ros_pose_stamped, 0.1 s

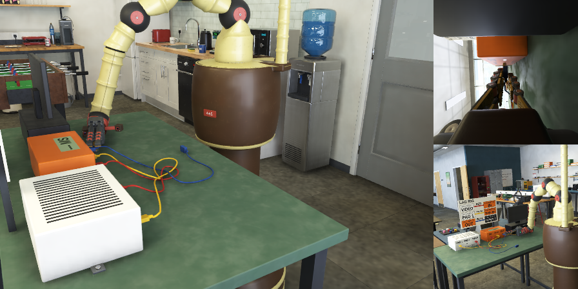R 672 -125 45, 66 75 -5, -2 -5 -100, 11. Base. Camera 1374 848 457, -77 -54 -33, -57 82 1
pose: {position: {x: 0.6715, y: -0.1249, z: 0.0453}, orientation: {x: -0.681, y: 0.247, z: -0.249, w: 0.644}}
gripper: {position: 0.0109}
base: {forward: 0.0000, left: 0.0000, turn_left: 0.000}

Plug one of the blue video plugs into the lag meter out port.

pose: {position: {x: 0.6756, y: -0.1269, z: 0.0457}, orientation: {x: -0.679, y: 0.248, z: -0.250, w: 0.644}}
gripper: {position: 0.0001}
base: {forward: 0.0001, left: 0.0000, turn_left: 0.000}
